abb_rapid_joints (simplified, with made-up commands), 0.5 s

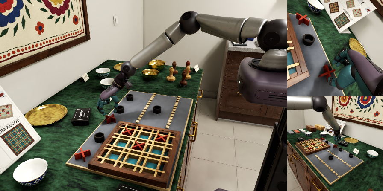R joints 26 88 44 58 -32 20 -39, 720 29 74, -1 0 -100, 80 60 -1, 41, tips 15 19 124, 24 75 125, 6 75 126, -10 40 66, -21 39 59. Torso joints 886. Base. Camera 255 861 643, 28 -84 -46, -95 -32 -1
MoveAbsJ [26.0,88.2,44.0,58.3,-32.0,19.8,-38.9], v10, fine, tool0;
g_MoveTo 41.5;
Set_thumb [14.9,18.6,124.1];
Set_index [23.9,75.2,125.3];
Set_middle [6.1,75.1,125.6];
Set_ring [-10.2,40.4,65.8];
Set_little [-21.2,39.5,59.1];
Set_torso [885.7];
Set_base [0.0,0.0,0.0];

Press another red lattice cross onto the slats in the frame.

MoveAbsJ [25.8,88.2,43.8,58.6,-32.0,19.5,-38.6], v10, fine, tool0;
g_MoveTo 41.8;
Set_thumb [14.5,18.9,124.1];
Set_ring [-10.2,40.5,65.5];
Set_little [-20.9,39.5,59.1];
Set_base [0.0,0.2,0.0];
